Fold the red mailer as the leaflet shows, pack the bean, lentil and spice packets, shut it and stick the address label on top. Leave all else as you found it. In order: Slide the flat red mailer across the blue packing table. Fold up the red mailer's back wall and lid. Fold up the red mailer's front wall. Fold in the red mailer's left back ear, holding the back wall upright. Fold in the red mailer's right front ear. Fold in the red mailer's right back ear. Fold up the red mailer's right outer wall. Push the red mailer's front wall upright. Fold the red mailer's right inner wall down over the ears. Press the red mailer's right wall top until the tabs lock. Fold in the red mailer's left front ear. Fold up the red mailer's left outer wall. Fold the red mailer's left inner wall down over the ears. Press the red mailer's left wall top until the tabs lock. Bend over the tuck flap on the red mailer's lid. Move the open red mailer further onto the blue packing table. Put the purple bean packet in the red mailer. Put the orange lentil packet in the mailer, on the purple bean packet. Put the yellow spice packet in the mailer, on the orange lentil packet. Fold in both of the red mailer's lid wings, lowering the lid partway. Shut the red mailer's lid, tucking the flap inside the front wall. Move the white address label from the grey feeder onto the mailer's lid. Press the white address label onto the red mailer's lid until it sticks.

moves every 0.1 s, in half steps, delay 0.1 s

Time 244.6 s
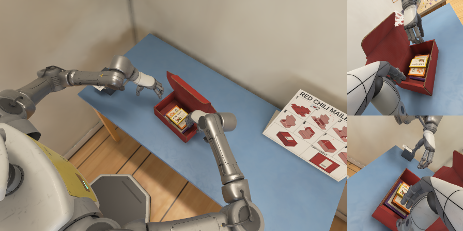C563 R534728349500600500429500570032t515526634i524575635m506575635r488575632e553663248 L475721394500600500400500507098t509506634i524392636m506392635r489391631e364692395

L444486531500536500500
L449488528500534500500
L468492518498522500500
hold
L500498500500500502500
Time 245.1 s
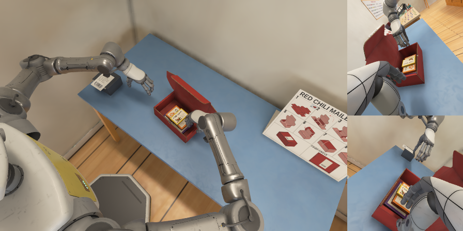C563 R534728349500600500429500570032t515526634i524575635m506575635r488575632e553663248 L465719399501600500405501530098t509506634i524392636m506392635r489391631e355683399

hold
hold
Lt500501500i500499500
Lt500502500i500498500m500499500
Lt500503499i500497499m500497500r500498500
Lt500503499i500497499m500496500r500497500
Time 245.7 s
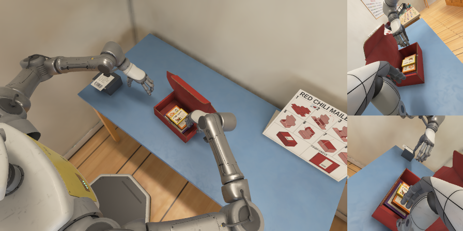C563 R534728349500600500429500570032t515526634i524575635m506575635r488575632e553663248 L465719400500600500405500530101t509508634i525389635m506391635r489390631e356683399

Lr500497500
Lr500498500
hold
hold
R512484492509488496500t500498501i500502501m500503500r500503500 L505492503504514493500t501495501i501499500m500502500r500502500
R525470489520476494500t499494500i500506500m500506500r500506500 L512486511509528488500t501492501i500502500m500505500r500506500
